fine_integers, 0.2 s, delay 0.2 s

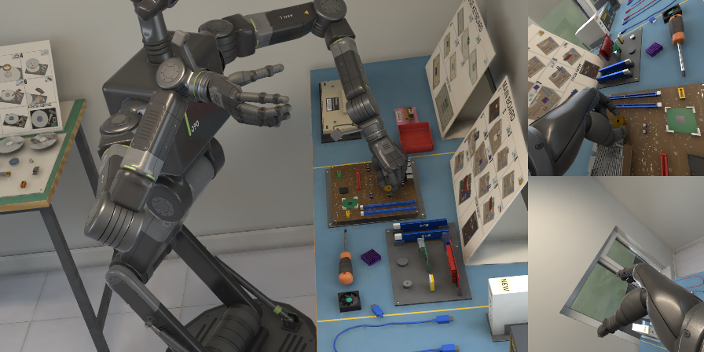R 456 -268 651, 87 49 1, 49 -87 -5, 96, tips 15 -12 123, 21 106 124, 4 106 125, -13 107 122, -28 104 102. L 457 209 47, 1 0 -100, -83 56 -1, 12, tips 18 -27 124, 16 -66 125, 7 -44 68, -10 -40 60, -22 -40 54. Base. Camera 1125 -1438 1435, -43 68 -59, 89 43 -16
45642,-26764,65124,-19245,-4481,-19098,9600,1494,-1204,12306,2111,10565,12424,395,10633,12532,-1255,10669,12162,-2816,10436,10223,45691,20901,4655,-14763,27630,-105,1227,1782,-2737,12403,1566,-6574,12498,660,-4352,6786,-977,-3991,6037,-2153,-3961,5433,0,0,0

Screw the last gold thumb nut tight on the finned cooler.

45598,-26676,65145,-19253,-4485,-19092,9600,1492,-1200,12307,2112,10562,12425,393,10631,12533,-1256,10666,12164,-2816,10434,10224,45687,21005,4620,-21806,22586,-141,1398,1680,-2726,12393,1567,-6674,12498,657,-4355,6805,-981,-3996,6050,-2129,-3964,5465,0,3,-2
